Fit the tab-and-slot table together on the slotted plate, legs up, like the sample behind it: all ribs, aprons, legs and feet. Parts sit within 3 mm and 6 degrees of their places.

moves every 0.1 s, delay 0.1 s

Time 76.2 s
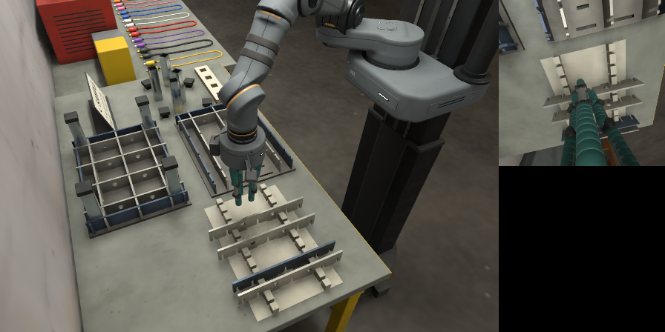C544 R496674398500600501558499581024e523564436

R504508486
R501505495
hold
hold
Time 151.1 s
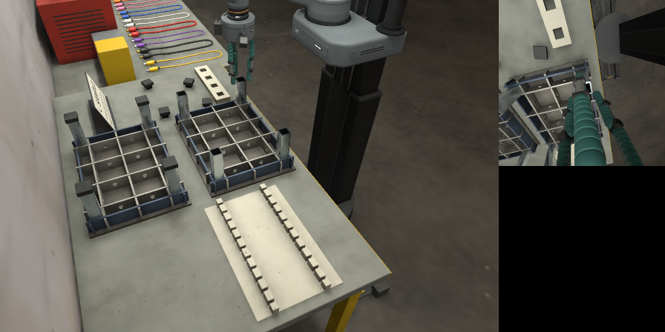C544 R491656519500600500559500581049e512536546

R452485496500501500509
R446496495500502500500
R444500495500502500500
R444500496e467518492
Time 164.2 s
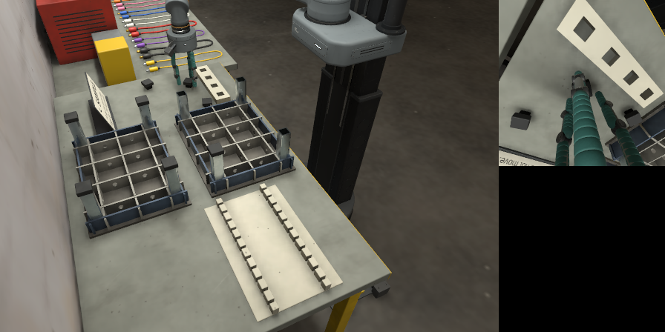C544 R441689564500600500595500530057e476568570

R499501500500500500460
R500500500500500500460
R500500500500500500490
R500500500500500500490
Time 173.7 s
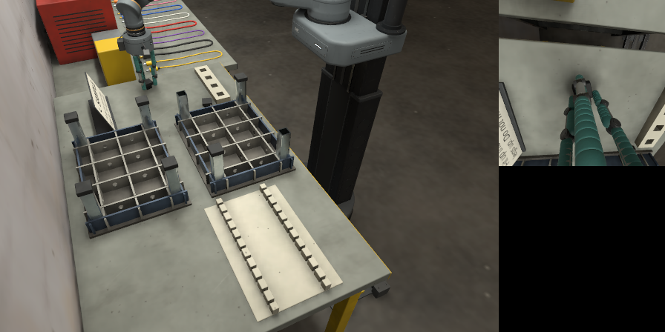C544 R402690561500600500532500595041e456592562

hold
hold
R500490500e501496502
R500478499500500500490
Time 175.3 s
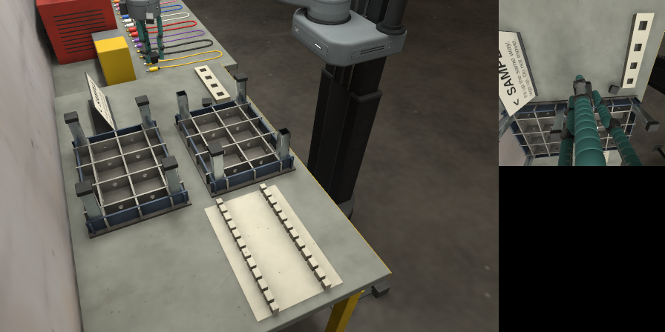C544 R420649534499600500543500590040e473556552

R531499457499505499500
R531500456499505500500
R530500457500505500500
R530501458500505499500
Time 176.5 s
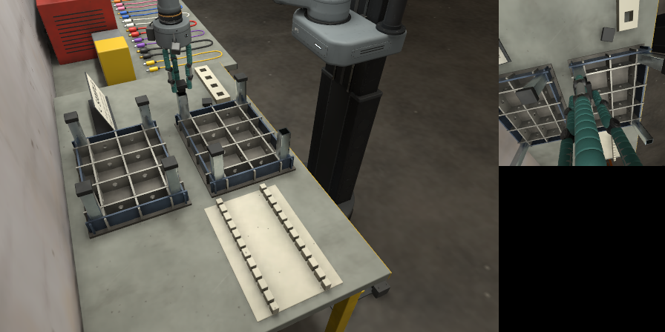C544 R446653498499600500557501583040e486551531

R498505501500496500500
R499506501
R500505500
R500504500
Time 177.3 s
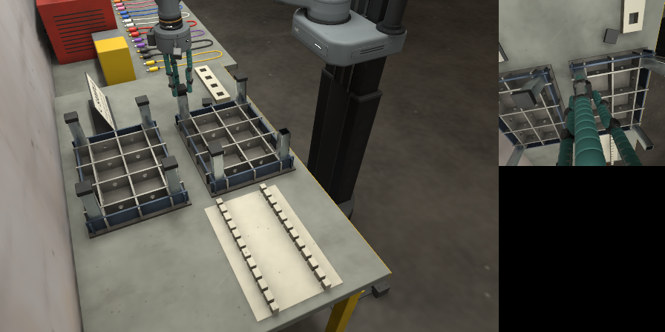C544 R446657498500600500554500584040e485553531

R500507500
R500504500
hold
hold
R500501500500500500517
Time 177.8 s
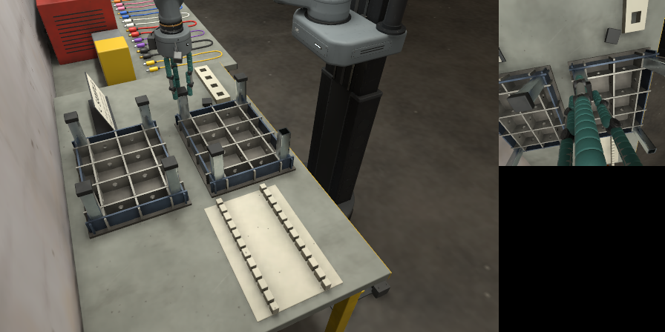C544 R446659498499600500554501584040e485555530

hold
hold
hold
hold
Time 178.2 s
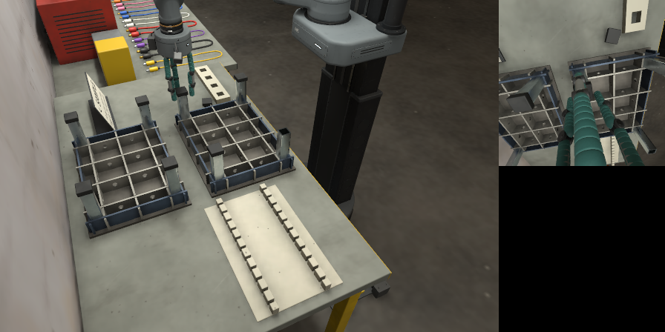C544 R446660498500600500554500584056e485555530

hold
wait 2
R500490500
R501480503500501500500
R508478515500505500500
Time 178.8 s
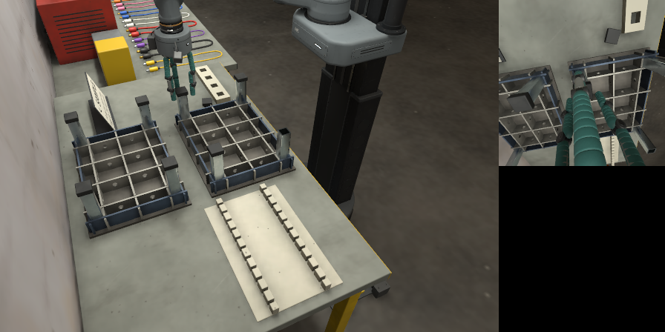C544 R446658498499600500554501584057e485554531

R516482529500510500500
R521489541500514499500
R522499545501516499500
R521513542501515499500
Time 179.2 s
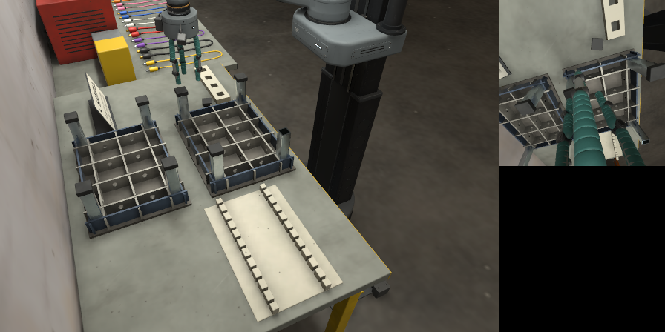C544 R452650509499600499565501576057e492545541

R519526536500513499500
R514538528500509499500
R509545519500506499500
R505546510501504499500e488527496
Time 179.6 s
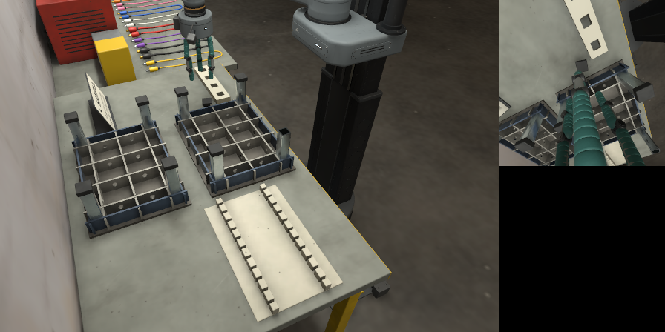C544 R460661525499600500578501562057e494545549

R502541504
R502530502
R501518501499500501500
R500508500
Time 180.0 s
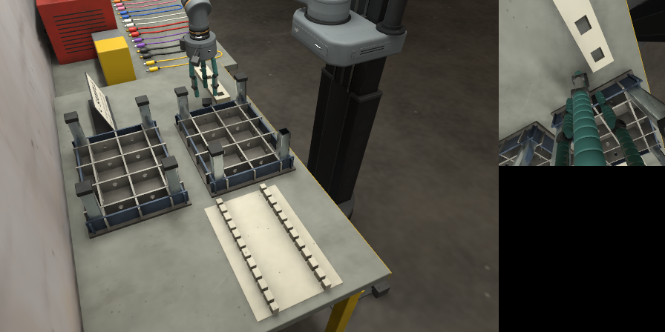C544 R462679528501600501580499559057e489556547

R500503500
hold
hold
R500510500
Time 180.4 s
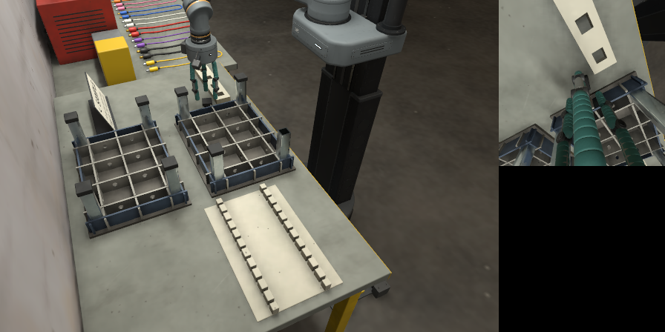C544 R462681528500600500581500559057e489558547

R501520499500499500500
R501521499
R500515499500500500460
R500508500500500500460
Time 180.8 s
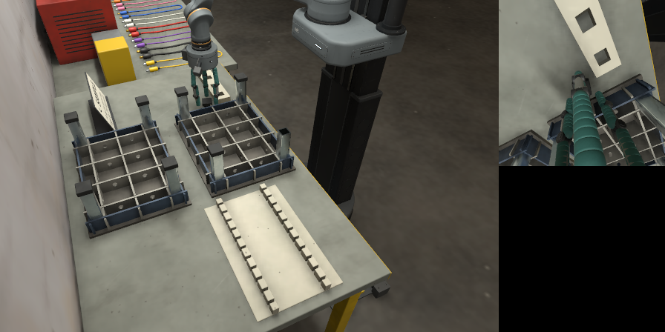C544 R462687528500600500580500560057e486563545

R500503501500500500460
R500501500500500500460
R500500500500500500460
R500500500500500500490
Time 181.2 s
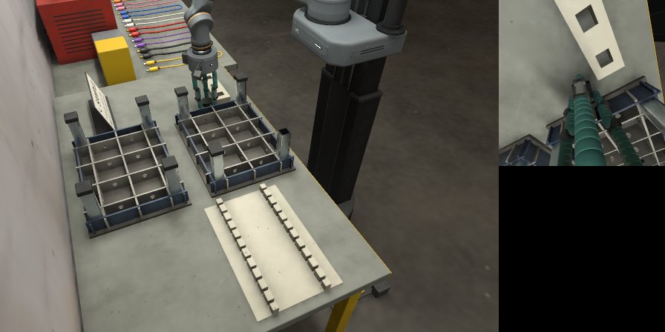C544 R462690528500600500580500560043e485564544

R500500500500500500490
R500500500500500500490
hold
hold
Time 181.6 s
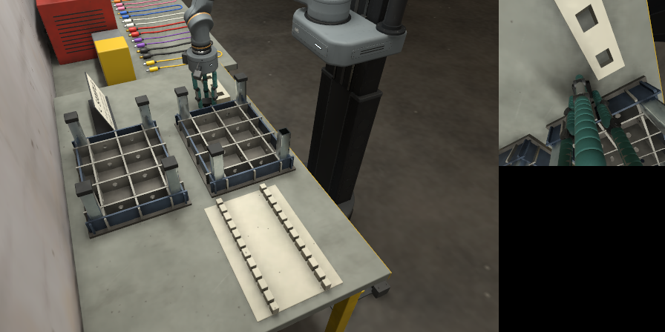C544 R462690528500600500580500560041e485564544

R500490500
R500478500
R501465500
R502455499
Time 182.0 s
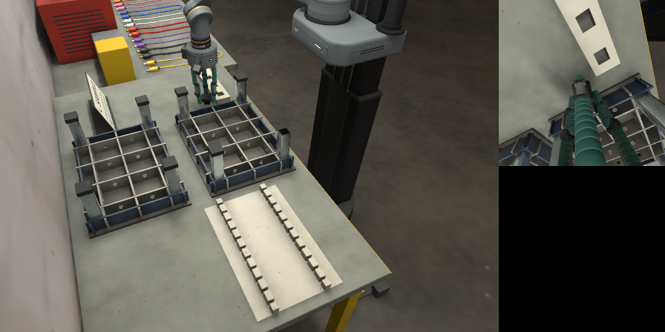C544 R462683528500600500580500560041e487561545

R504449495500499500500
R507449492
R511452486501498499500
R516457480501498499500
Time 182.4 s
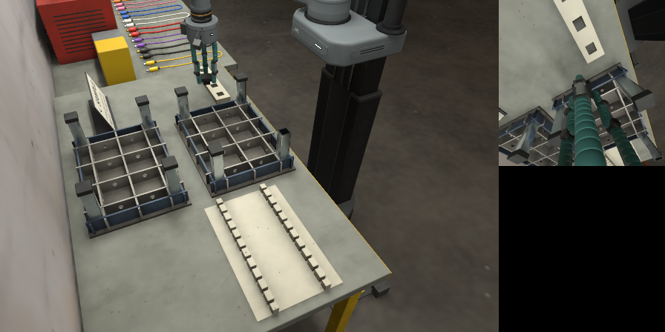C544 R464661526499600499579501561041e496546549

R523469470501497499500
R529482463501495499500
R533492459500495499500
R534498458500495500500
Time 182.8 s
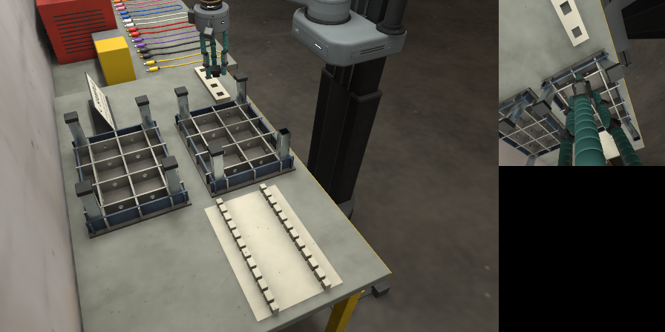C544 R475649512500600500576500565041e505538546

R533500459500495500500
R533500458499495499500e513506477
R532500458499495499500
R533500459499494500500
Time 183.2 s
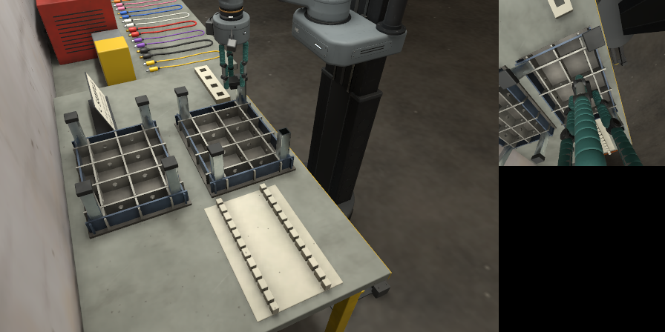C544 R489649493500600501571500571041e511538535

R533500459499495500500
R533500458500495500500
R533500458500495500500
R533500459499495499500
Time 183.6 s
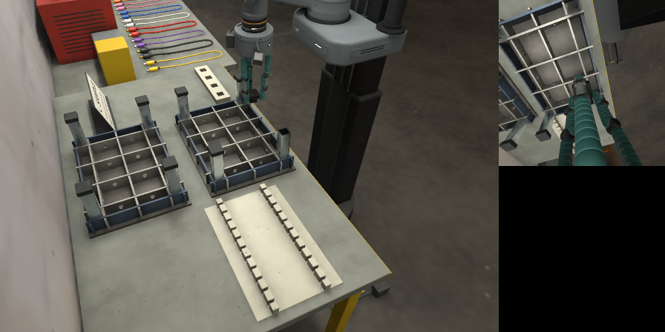C544 R504649475499600501565500576041e516541522

R533500459499495499500
R531500460499495500500
R530502463499495500500
R526505468499496500500
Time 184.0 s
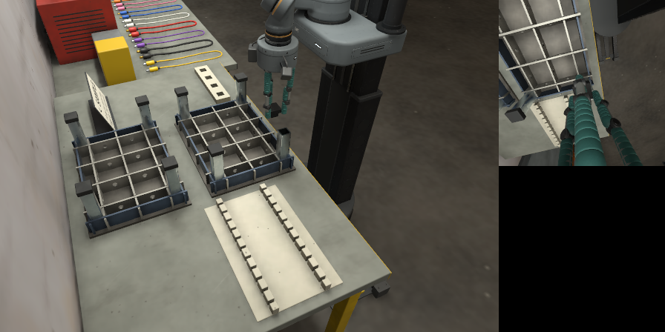C544 R518649457500600501558500581041e522544508

R516508479499497500500
R507509490
R502506497
hold
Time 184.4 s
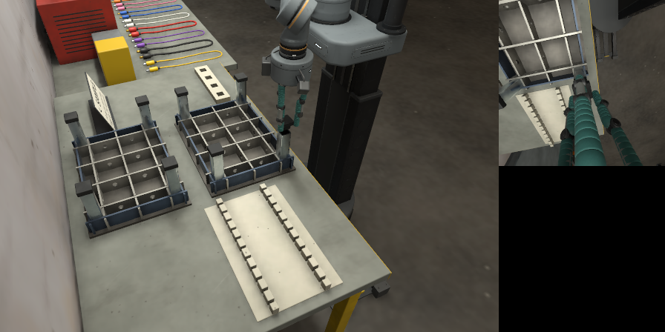C544 R525652449500600500555500583041e526549500

hold
hold
R499503500500502500500
R498505500500504500500
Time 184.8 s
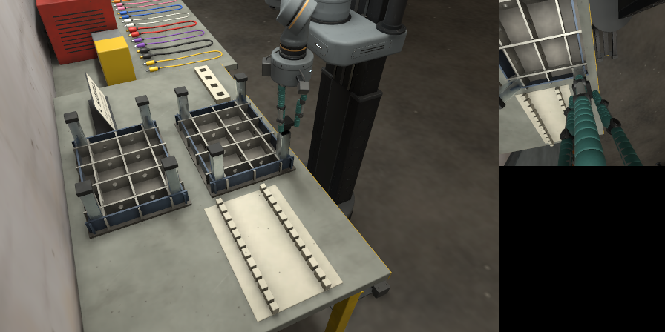C544 R525653449500600500556500583041e526549500

R499505500500503500500
R500504500
R500504500
R500505500
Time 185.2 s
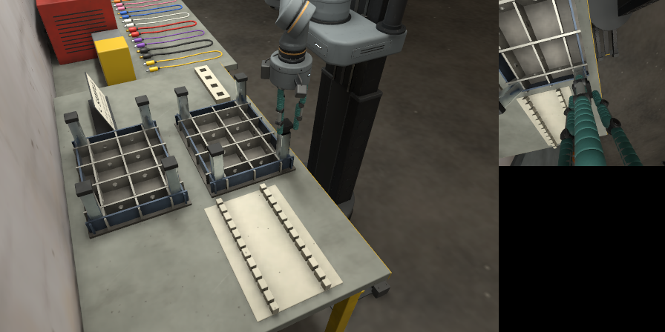C544 R524655449500600500559500581041e526550499

R500506500e500505499
R500507500e500506499
R500507500e501506499
R500507500
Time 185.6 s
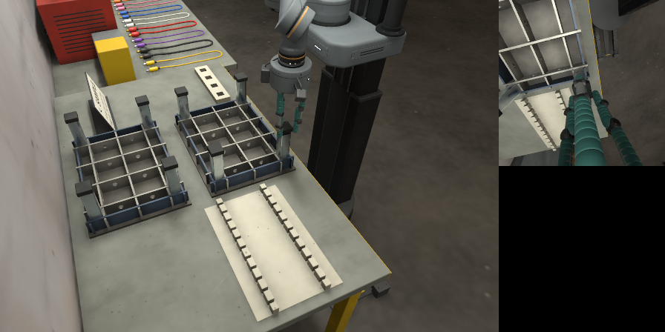C544 R524658449500600500559500581041e526552498

R500505501
hold
hold
hold
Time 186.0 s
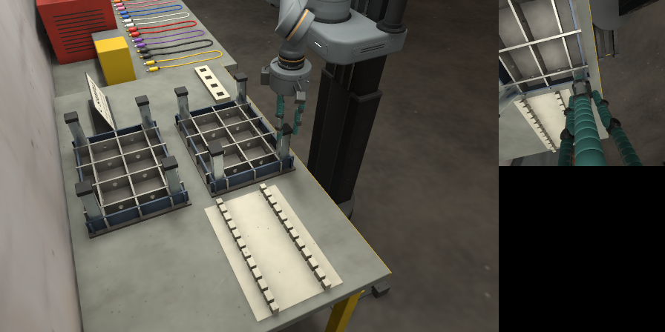C544 R524659449500600500559500581041e526553498

R500501500500500500517
hold
hold
hold
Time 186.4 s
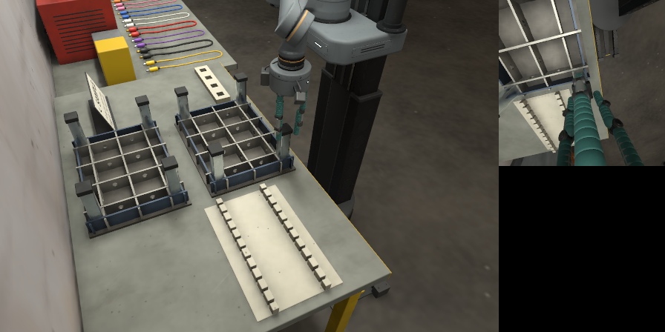C544 R524660449500600500559500581052e526553498

hold
hold
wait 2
R500488500
R500474500500500500540
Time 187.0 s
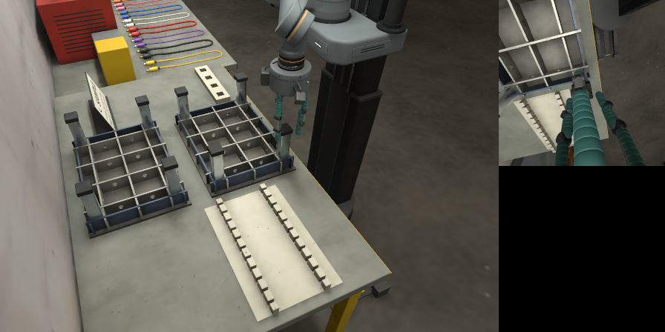C544 R524659449500600500559500581058e526553498

R500463500500500500540
R500458500500500500540
R500465500501500500538
R501477500
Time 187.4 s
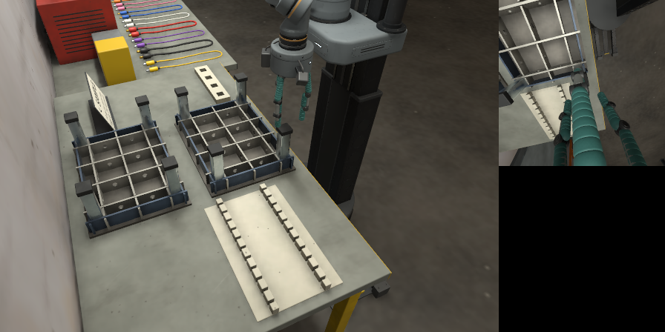C544 R524644449500600499559501581072e525545503

R500490500
R500497500
hold
hold
